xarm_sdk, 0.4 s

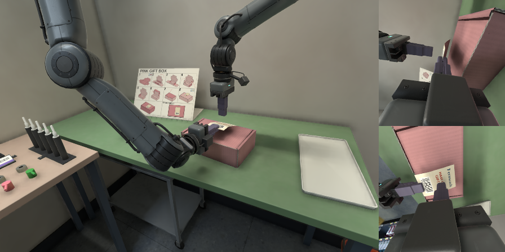R 336 -43 163, 0 0 -100, 99 -15 0, 0. L 268 -36 125, 98 -18 -4, -4 1 -100, 0. Base. Camera -307 -278 445, 77 47 -44, 49 -87 -7
right.set_servo_cartesian([335.5, -42.6, 163.2, -179.9, -0.2, 81.6])
right.set_gripper_position(0)
left.set_servo_cartesian([267.9, -35.6, 125.3, -92.5, 0.0, -100.3])
left.set_gripper_position(3)
base.move(0.0, 0.0, 0.0)

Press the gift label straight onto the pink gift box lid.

right.set_servo_cartesian([358.7, -48.1, 139.3, -179.9, 0.0, 81.6])
left.set_servo_cartesian([269.0, -36.2, 109.5, -95.6, 0.0, -100.3])
left.set_gripper_position(0)
